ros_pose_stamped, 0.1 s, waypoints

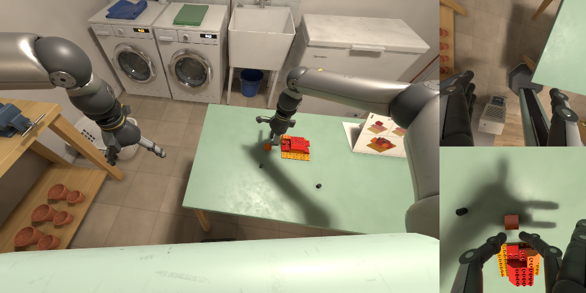R 586 -263 887, 0 1 -100, 99 -15 0, 20, tips 0 -20 145, 23 102 129, 0 18 146, -23 102 129. L 422 242 1059, 0 0 -100, 0 -100 0, 126, tips 0 76 145, 23 -74 147, 0 -74 147, -23 -74 147. Base. Camera 127 -3 1528, 56 -2 -83, -4 -100 0
right_pose: {position: {x: 0.5855, y: -0.2634, z: 0.8870}, orientation: {x: -0.759, y: -0.651, z: -0.003, w: 0.002}}
right_gripper: {position: 0.0201}
right_thumb: {thumb_x: 0.0000, thumb_y: -0.0195, thumb_z: 0.1449}
right_index: {index_x: 0.0230, index_y: 0.1025, index_z: 0.1293}
right_middle: {middle_x: 0.0000, middle_y: 0.0183, middle_z: 0.1465}
right_ring: {ring_x: -0.0230, ring_y: 0.1023, ring_z: 0.1295}
left_pose: {position: {x: 0.4215, y: 0.2423, z: 1.0591}, orientation: {x: 1.000, y: 0.000, z: -0.001, w: 0.000}}
left_gripper: {position: 0.1261}
left_thumb: {thumb_x: 0.0000, thumb_y: 0.0757, thumb_z: 0.1449}
left_index: {index_x: 0.0230, index_y: -0.0740, index_z: 0.1465}
left_middle: {middle_x: 0.0000, middle_y: -0.0740, middle_z: 0.1465}
left_ring: {ring_x: -0.0230, ring_y: -0.0740, ring_z: 0.1466}
base: {forward: 0.0000, left: 0.0000, turn_left: 0.000}

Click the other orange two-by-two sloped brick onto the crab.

right_pose: {position: {x: 0.5852, y: -0.2633, z: 0.8856}, orientation: {x: -0.767, y: -0.641, z: -0.004, w: 0.003}}
right_gripper: {position: 0.0193}
right_thumb: {thumb_x: 0.0000, thumb_y: -0.0192, thumb_z: 0.1448}
right_index: {index_x: 0.0230, index_y: 0.1020, index_z: 0.1303}
right_middle: {middle_x: 0.0000, middle_y: 0.0184, middle_z: 0.1464}
right_ring: {ring_x: -0.0230, ring_y: 0.1024, ring_z: 0.1294}
left_pose: {position: {x: 0.4214, y: 0.2426, z: 1.0592}, orientation: {x: 1.000, y: 0.000, z: 0.000, w: 0.000}}
